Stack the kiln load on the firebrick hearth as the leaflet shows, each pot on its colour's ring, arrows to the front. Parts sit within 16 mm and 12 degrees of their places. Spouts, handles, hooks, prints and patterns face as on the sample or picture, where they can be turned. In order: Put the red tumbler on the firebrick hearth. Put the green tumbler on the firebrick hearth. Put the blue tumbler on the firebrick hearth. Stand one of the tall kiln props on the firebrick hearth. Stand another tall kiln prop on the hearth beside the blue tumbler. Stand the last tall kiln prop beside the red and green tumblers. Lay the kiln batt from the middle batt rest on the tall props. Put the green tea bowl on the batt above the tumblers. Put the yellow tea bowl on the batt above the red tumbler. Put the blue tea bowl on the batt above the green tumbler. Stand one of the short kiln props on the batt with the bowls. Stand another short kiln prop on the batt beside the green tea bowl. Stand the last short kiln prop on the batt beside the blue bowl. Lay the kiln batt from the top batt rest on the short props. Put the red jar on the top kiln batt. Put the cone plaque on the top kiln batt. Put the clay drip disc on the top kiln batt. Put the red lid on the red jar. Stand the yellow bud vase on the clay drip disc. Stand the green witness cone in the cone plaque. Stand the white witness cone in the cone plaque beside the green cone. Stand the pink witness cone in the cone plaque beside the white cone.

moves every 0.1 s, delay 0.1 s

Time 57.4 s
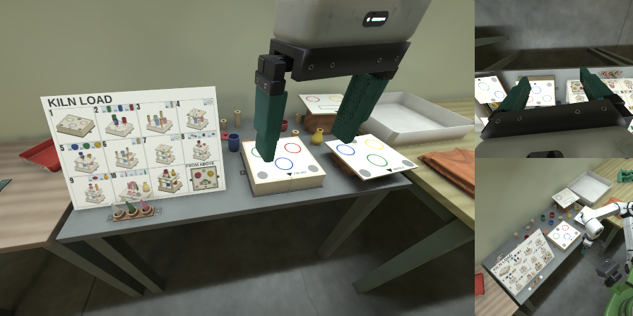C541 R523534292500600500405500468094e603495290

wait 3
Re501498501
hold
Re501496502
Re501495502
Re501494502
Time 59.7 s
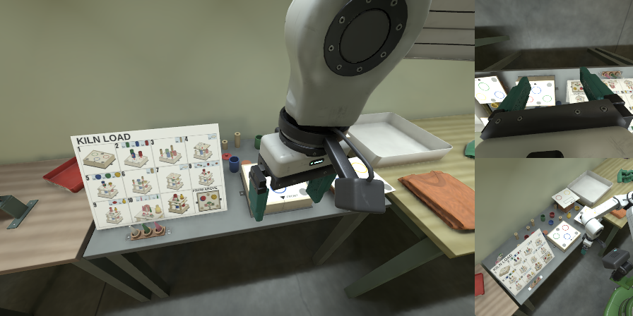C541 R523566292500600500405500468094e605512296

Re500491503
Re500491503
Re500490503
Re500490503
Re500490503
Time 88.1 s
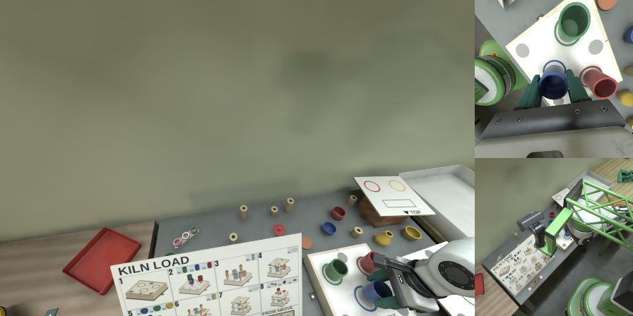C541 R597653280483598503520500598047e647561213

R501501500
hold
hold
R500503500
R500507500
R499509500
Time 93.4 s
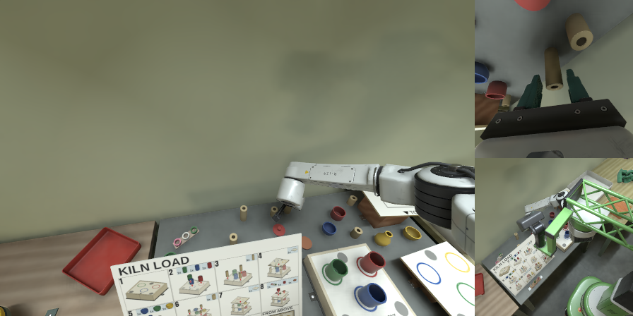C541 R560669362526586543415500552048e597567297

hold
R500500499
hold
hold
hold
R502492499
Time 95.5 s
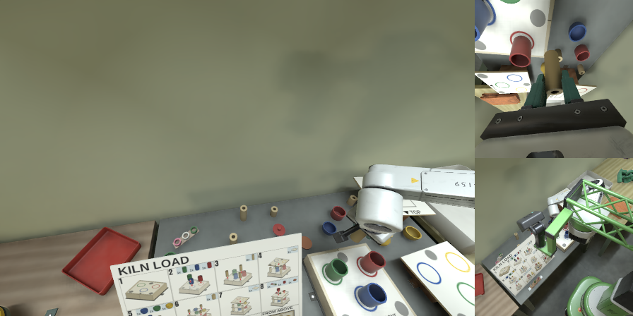C541 R605634312544587524453499588031e641538261

R526500450500513500500e516497461
R525505450500513500500e514503459
R522516452499512500500
R518526457499511500500
R514529464500509500500
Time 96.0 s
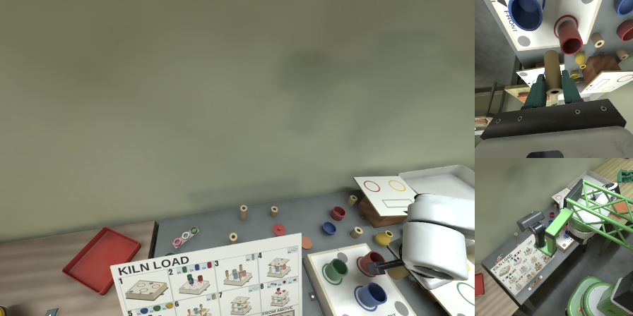C541 R618638286548587513475500597031e648541241

R511528471500507500500
R507520480500505500500e501515484
R504512488500503500500
R502505494
hold
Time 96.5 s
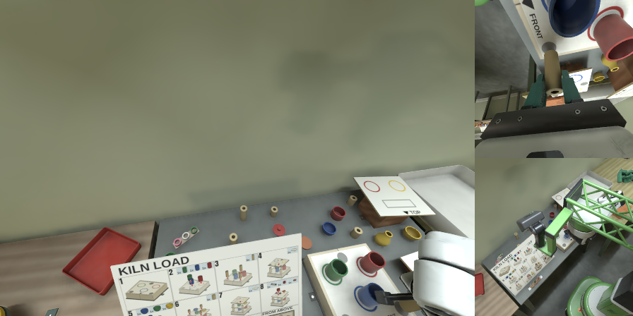C541 R623649274549587508485500599031e649548233

hold
hold
R499503501
R498507501
R499509501
R500509500
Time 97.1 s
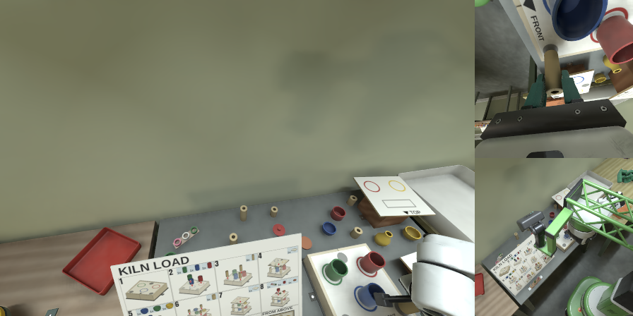C541 R622651274549587508485500599031e649550234

R499507500
R499505500500500500515
hold
hold
hold
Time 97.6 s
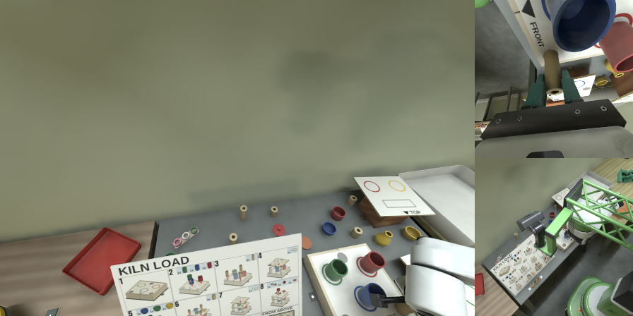C541 R622654274549587508485500599037e648552235

hold
hold
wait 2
R500492500
R500482500
R499471501e504480496
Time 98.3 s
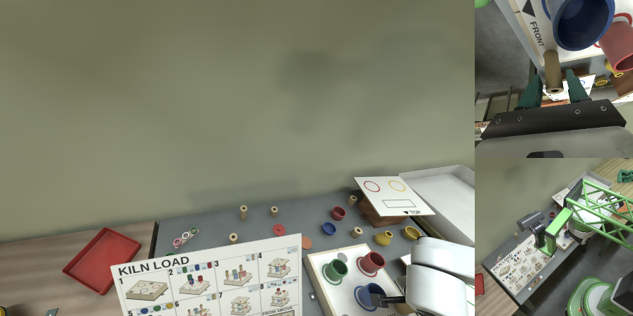C541 R622653274549587508485500599046e649551235

R495464504499499501500e504476497
R485468515498498504500
R475476526498498506500
R466483533498497508500
R462487535497497509500
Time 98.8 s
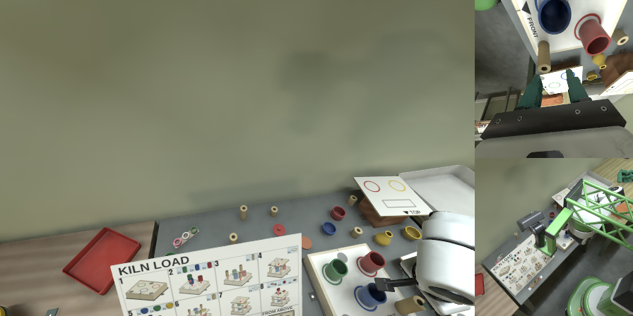C541 R616638280545589507483501598046e649541238

R459488535497497509500e489507534
R458488534497496509500e488507533
R457487532497496509500e487505533
R456488530497496510500e485508531
R454490528497496510500
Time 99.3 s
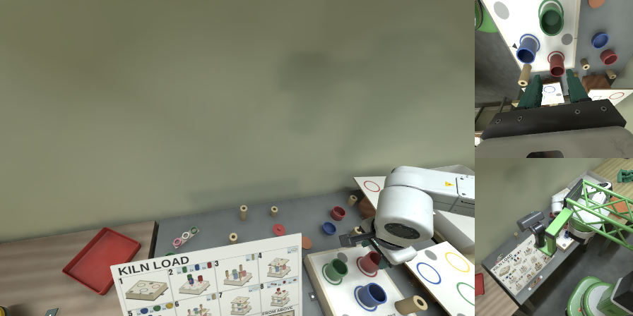C541 R591630300527596504475503597046e641543260

R453493526497496510500
R451497525497496510500
R449500522497496510500
R448501519497496510500
R447501518497496510500e474519526
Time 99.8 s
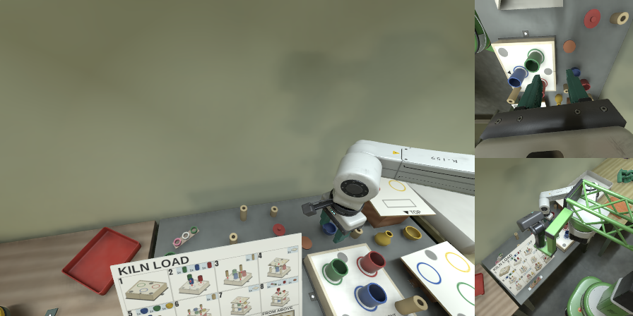C541 R565627313509600498468504594046e629550277

R447501516497496510500
R447502513497497510500
R451502510498497510500
R457504508498497508500
R462513505498497507500
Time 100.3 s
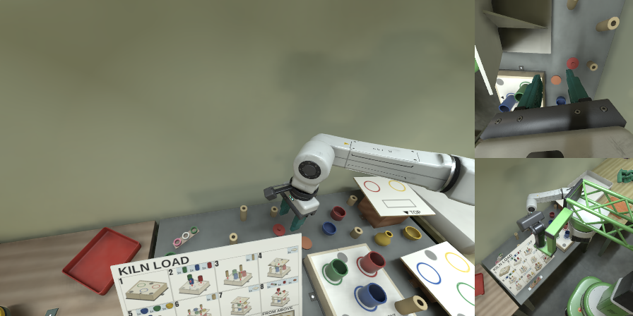C541 R537629320491599493461503592046e614559289

R463522503498497507500
R462528502498498507500
R458531502498498507500e471530506
R456532501498497508500
R457531500499497508500
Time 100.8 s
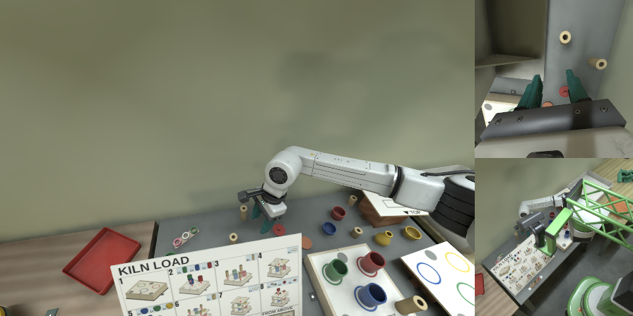C541 R516642322479597487456503590046e599573293

R462527499499498506500
R468523499499498505500
R478515500499498504500
R487509499500499503500
R494504499
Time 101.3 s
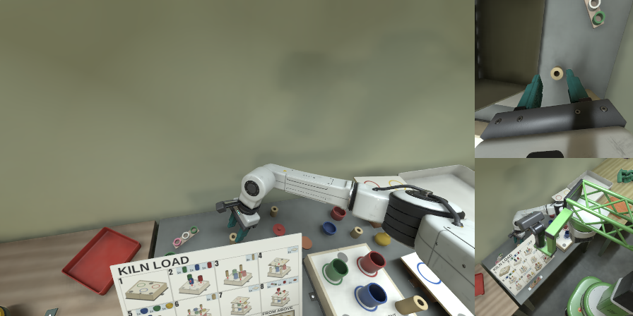C541 R499654322471594483452500588046e587581294

hold
hold
R500507501
R500516501
R500525500
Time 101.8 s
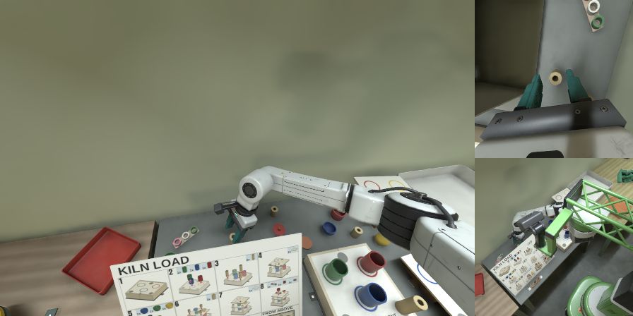C541 R498657322470594484452500588046e586583293

R500528500500500500478
R500524500
R500516500
R501508500
hold
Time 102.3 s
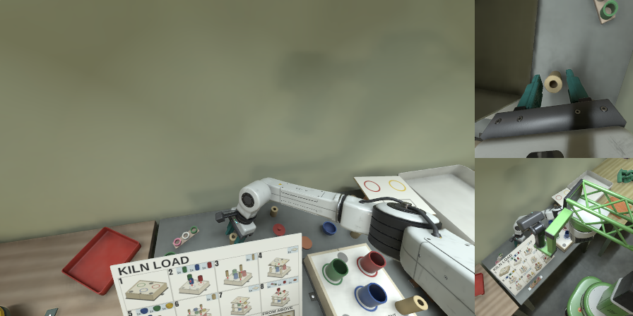C541 R498669322470594484452500588043e583587291

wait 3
R500499500500500500494
hold
hold
R502492500
R507483501
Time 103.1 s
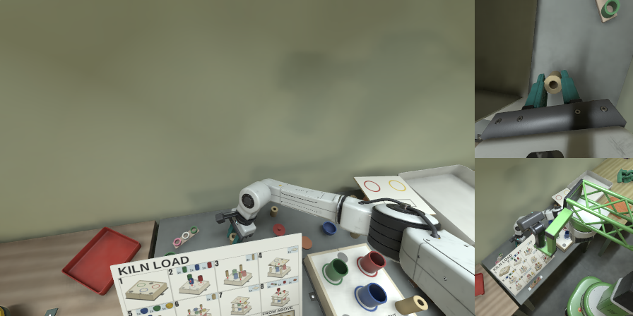C541 R498668322470594484452500588029e584587291

R523477503
R538475504e534490491
R547474503
R550475501
R551476498
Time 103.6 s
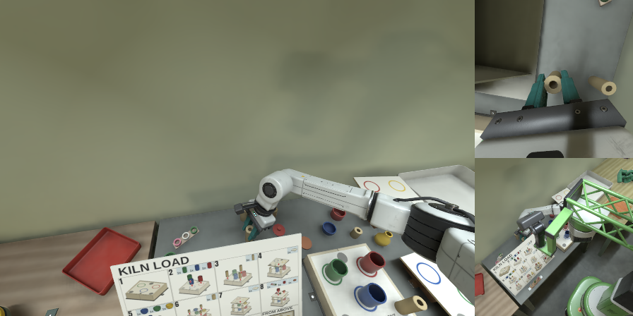C541 R518655323470594484452499588029e602581287

R550475496
R549474492
R548474488
R545475484e536487471
R543477480
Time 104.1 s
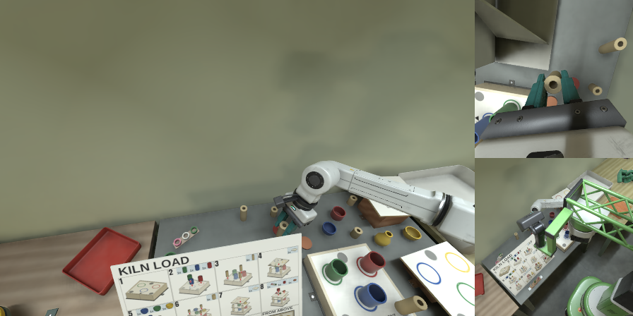C541 R544642318470594484452499588029e623572274

R541483474
R540489467
R537492461
R534492457e526493450
R530493454
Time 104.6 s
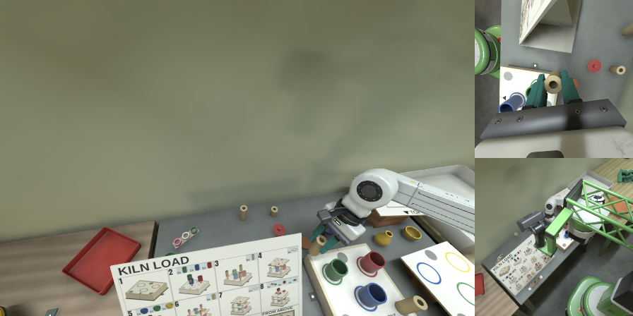C541 R565635300470594484452499588029e640567251

R525493453
R519495459
R514499465
R511513467e503503465
R509525467e499510465
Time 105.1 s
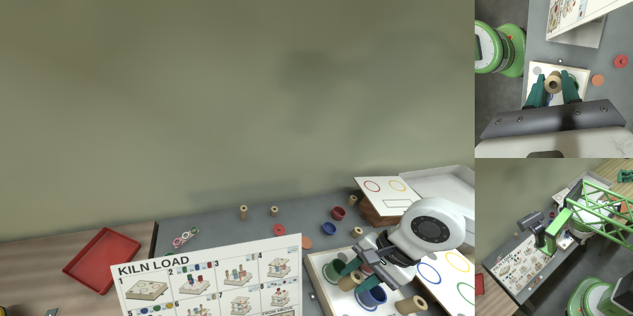C541 R575634280470594484452500588029e646563231

R507530469e497511468
R506529473
R504521480
R503513488
R501505495
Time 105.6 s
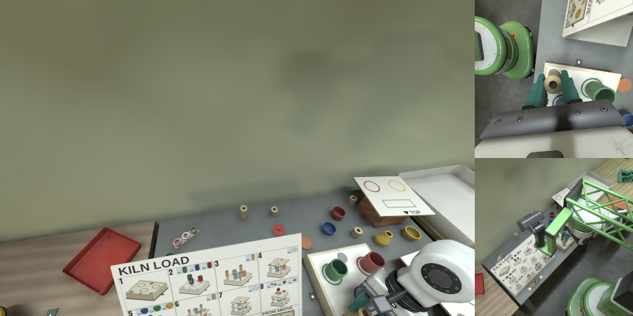C541 R578649266470594484452500588029e645568214

hold
hold
hold
R500503500
R500508500
R500510501
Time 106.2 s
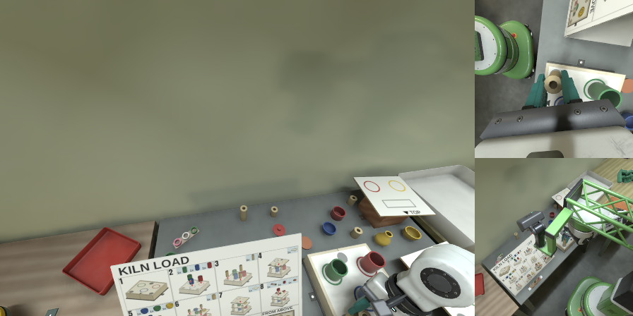C541 R578651266470594484452500588029e645569214

R500509500
R500507500
R500505500500500500517
hold
R500500500
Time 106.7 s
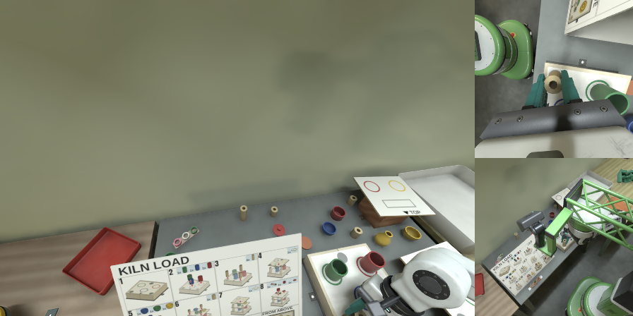C541 R578654266470594483452500588029e644570215

hold
hold
hold
hold
hold
R500492500e501499497
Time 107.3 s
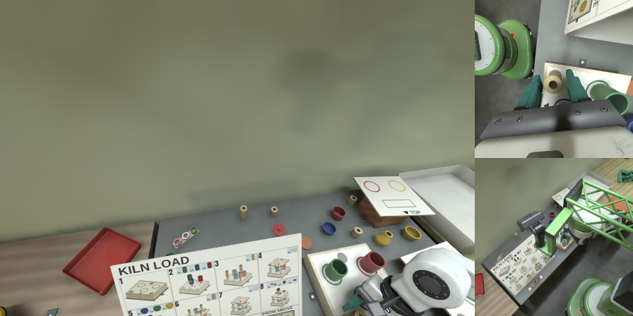C541 R578654266470594484452500588046e644570215

R500483500e503494497
R500473501e505487500
R498467506501499499500e506484506
R493472520502498498500e504490523
R487481534503496497500e501497541
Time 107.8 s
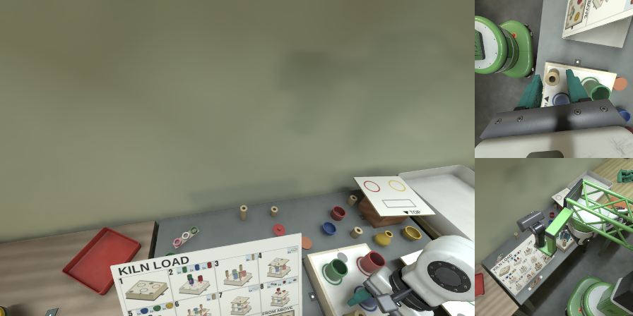C541 R577641270472595485451499587046e646565219

R483488544505495496500e496502552
R481492548506495495500e491503557
R481494549506494494500e488501558
R480494549506494494500e485499556
R478494549507494495500
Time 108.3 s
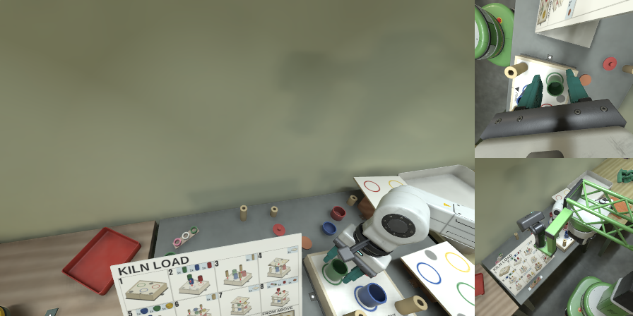C541 R568636292481598491443496582046e643565242

R478494548508493494500
R477493547508493494500
R476492547508493494500e473493547
R474492546508493493500e470493545
R472493545508492493500
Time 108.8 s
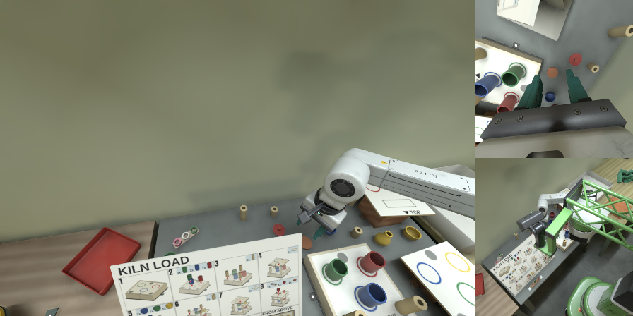C541 R554632321494600504431493572046e627561275

R471498543509492493500
R471505541509492492500
R469514537509491492500
R467521534510491492500
R465524530511491492500e455509525
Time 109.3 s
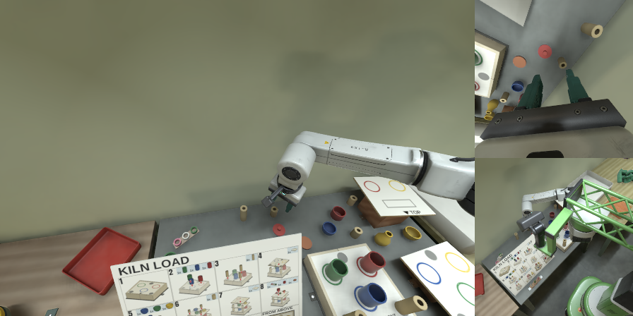C541 R537637342506598520419493559046e605559295

R463525526511490491500e452511522
R461526521511489491500
R460526516511490491500
R464523510510491492500
R470519505508492493500
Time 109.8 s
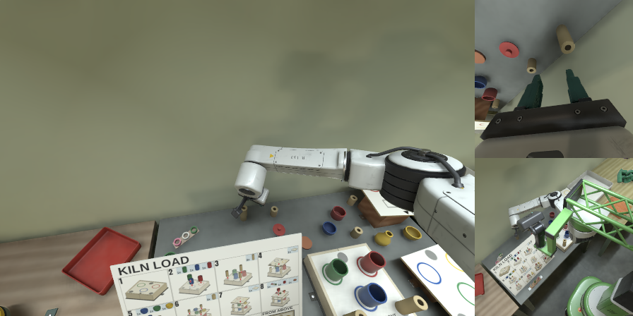C541 R516650353516590540409497542046e579564305

R480514503506494495500
R487508501504496497500
R494504500
hold
hold
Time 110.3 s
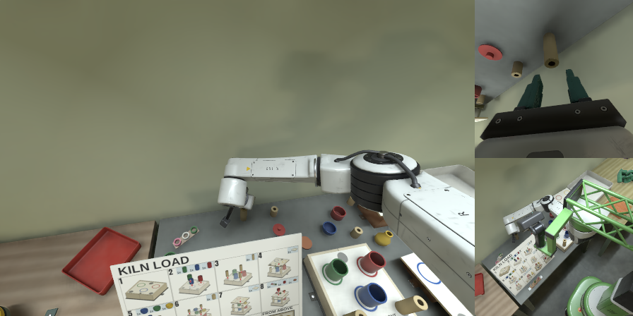C541 R509654354518587546407500536046e570565306

hold
R500504499
R500510499
R501518499
R501523499
R500524500
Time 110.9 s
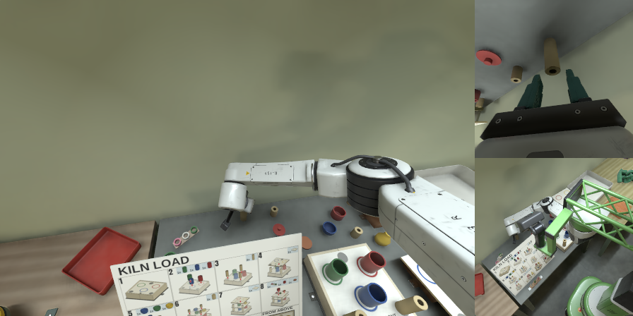C541 R510661353518587546407500536046e568569304

R500522500500500500478e493515494
R500516499
R500510499
R500504500
hold
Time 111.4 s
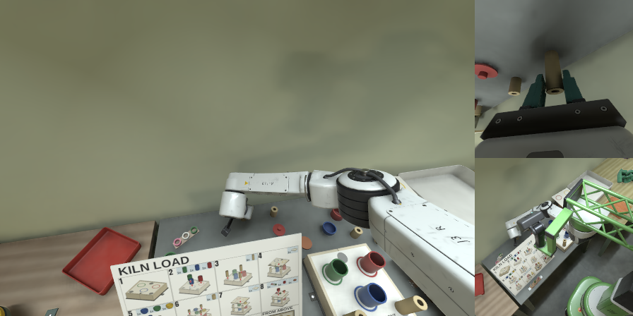C541 R510669353518587546407500536032e566574303

hold
hold
R500500500500500500491
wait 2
R502493500
R506485501500501500500
R519477505500503500500
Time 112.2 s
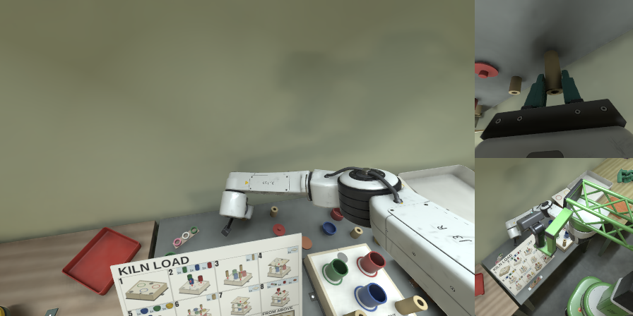C541 R511666353518587546407500537031e568573303

R532474509500505500500
R542474510500507500500
R545476509500508500500e537487496
R549481507500508500500
R551488503500509500500
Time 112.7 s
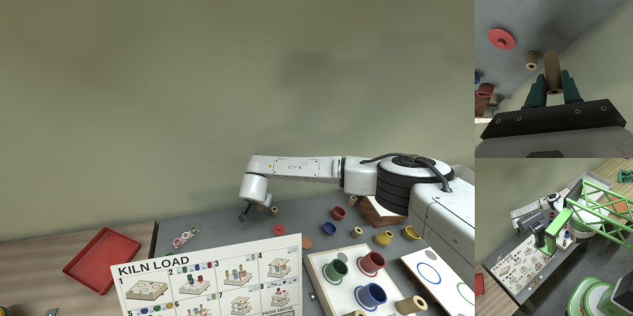C541 R532654358523587544412499548031e586565302

R552493499500510499500
R553496494500511499500
R552497488500511500500
R551497483500511500500e537497480
R548497477500511500500e536498478
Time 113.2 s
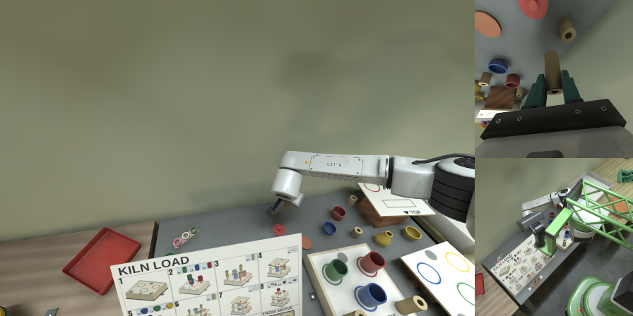C541 R561651354532587538423500564031e605561295

R545497472500511500500e534497477
R541496467500511499500e532496476
R537497462500511500500
R533497458500510500500
R530497456499510500500
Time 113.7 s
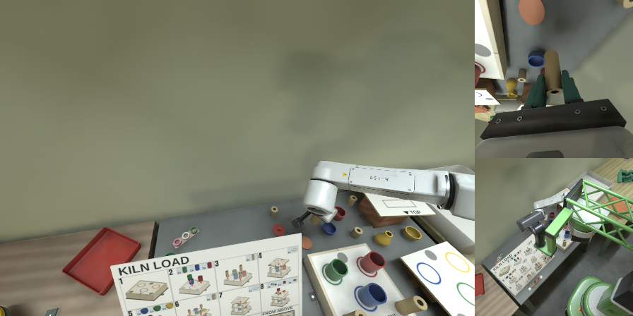C541 R582650335538587532437499578031e623559281

R525498453499510499500e525499472
R521498453500509499500
R517498457500507500500
R514498465500506500500
R509499475499505500500
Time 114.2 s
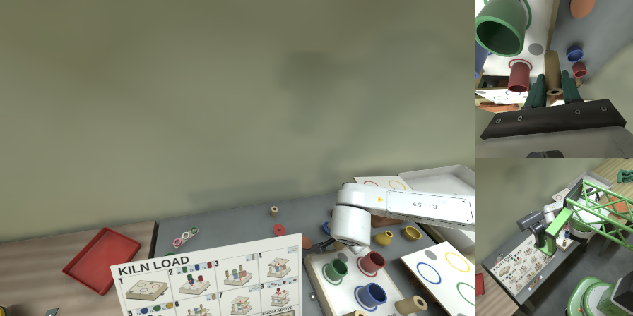C541 R593649314543587526449499586031e633558269

R505499485e506501490
R502499493500501500500
hold
hold
hold
hold
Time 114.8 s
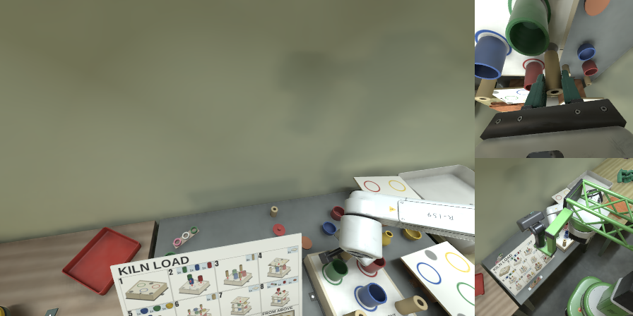C541 R595649308544587524452500588031e636558265

R500503501
R500507501
R500509500
R500510499
R500508499
R500505500500500500515
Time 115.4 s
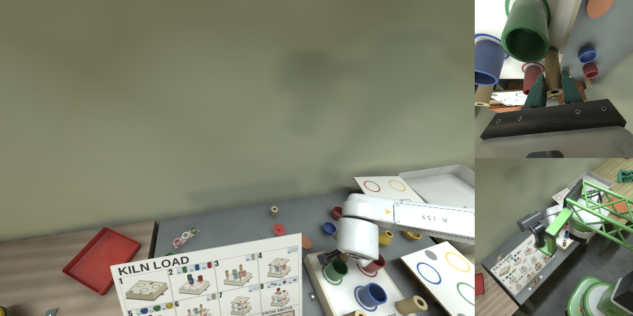C541 R595653308544587524452500588031e635560265

hold
hold
hold
hold
hold
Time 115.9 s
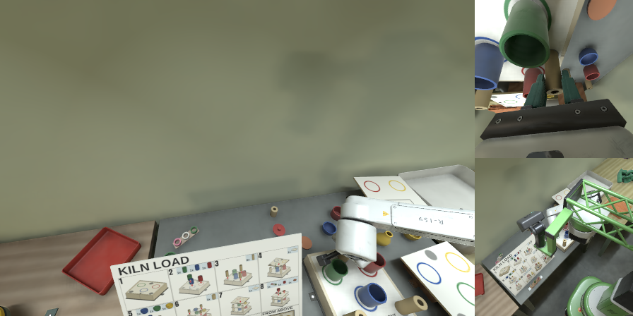C541 R595654308544587524452500588040e635561265

R500500500
hold
hold
hold
R500493500
R500484500
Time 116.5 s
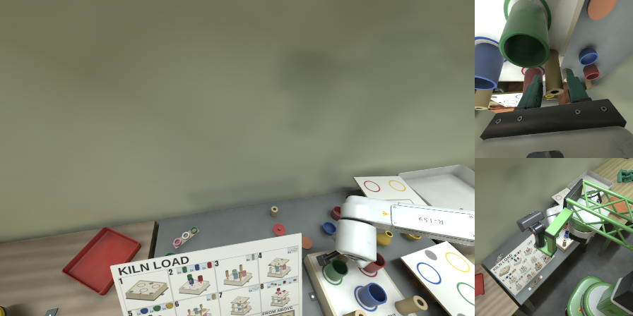C541 R595654308544587524452500588046e635561265

R501474500e506486497
R503469499500500500492
R515472499
R529481499
R541490499
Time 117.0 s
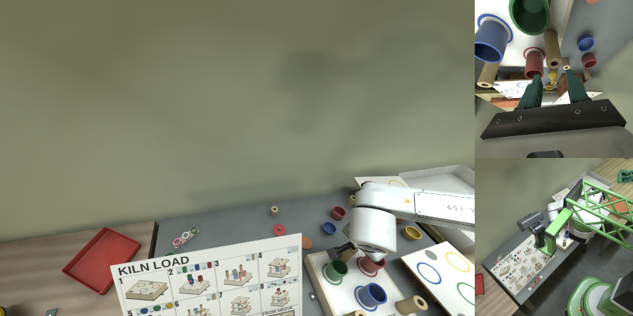C541 R601640308544587524452500588039e640549260

R545496499e517480469
R542499499e514485471
R535500499e509491477
R524500499e506493485
R514500499
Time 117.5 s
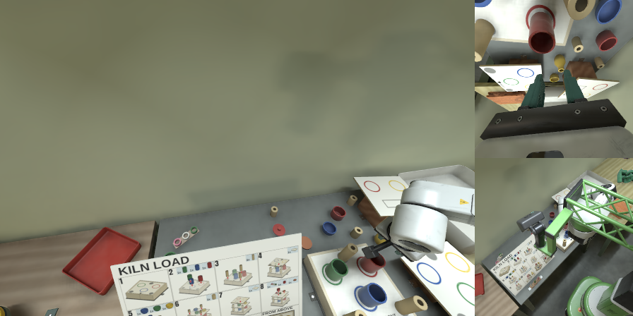C541 R621639307544587524452500588038e647541247

R507499499
hold
R500500500
hold
hold
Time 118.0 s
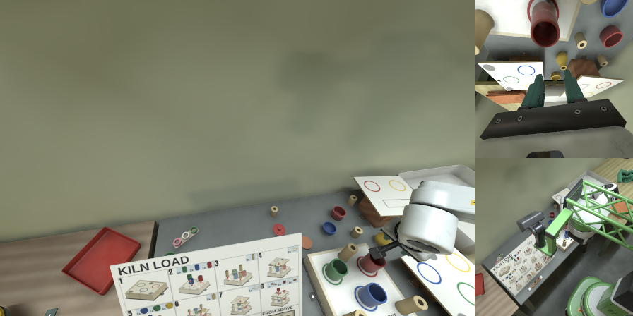C541 R623639307544587524452500588038e647541246

hold
B498500500
B491499500
B480498500
B470498501
B461498501
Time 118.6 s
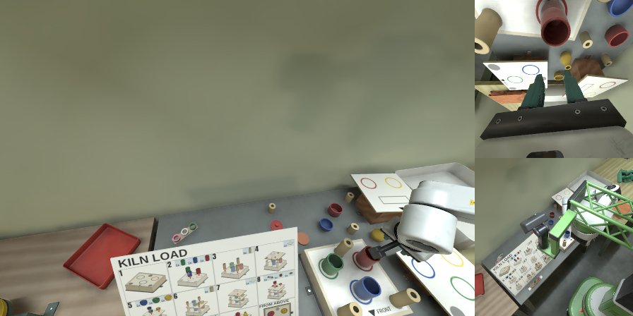C541 R623639307544587524452500588038e646541248

B454497501
B447496501
B441495501
B437495501
B435495501
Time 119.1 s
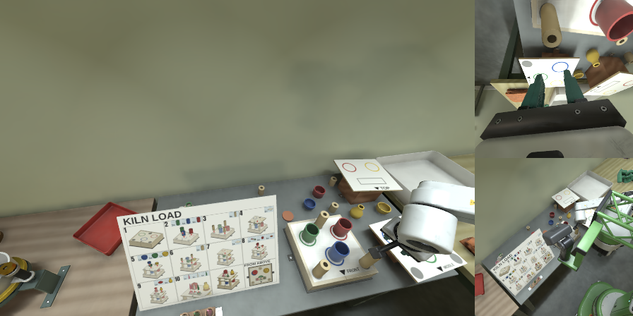C541 R623639307544587524452500588038e647541246

B435495501
B436496501
B438496501
B442496501
B448496501
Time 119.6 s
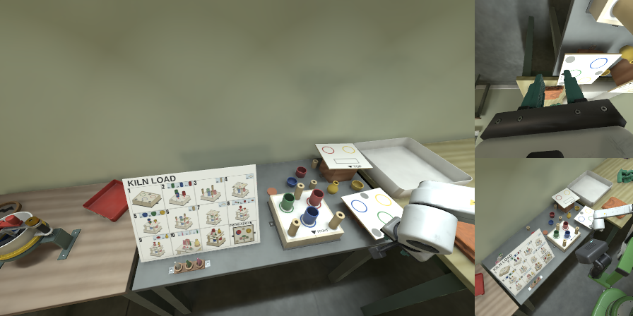C541 R623639307544587524452500588038e647541247

B455496500
B463497500
B472498500
B483499500
B493500500
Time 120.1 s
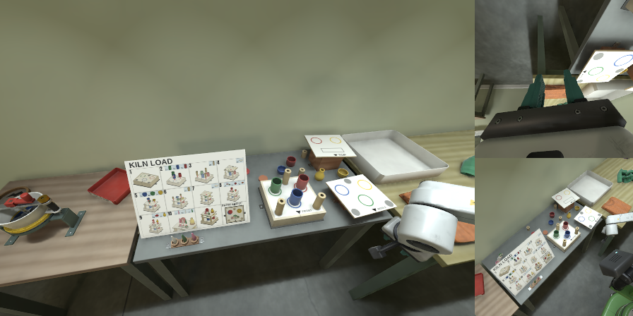C541 R623639308544587524452500588038e647541247

hold
hold
hold
hold
R499501500500501501500
R497503500501502503500
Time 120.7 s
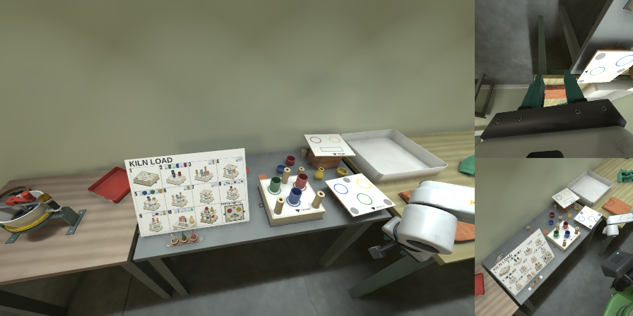C541 R623639307543587524452500588038e647541246

R494507500503504506500e500503498
R490512501504508509500e500505499
R486515502505511513500e500508497
R481518502506514517500e501510494
R478520503508517520500e500514493
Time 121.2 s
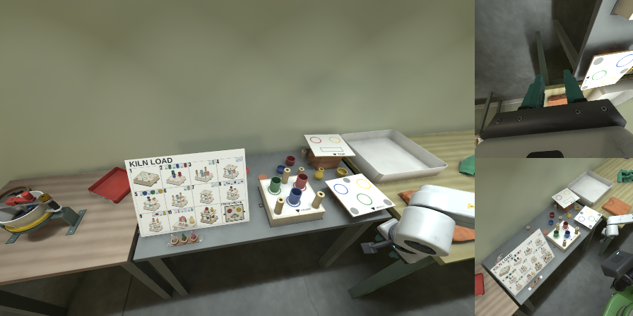C541 R616646308529592525469484594038e647545245

R475520505508520522500e500516492
R473519507509523525500e500516491
R471518510509526528500e500517489
R470516513509529530500e499519489
R471512517509532532500e498520489
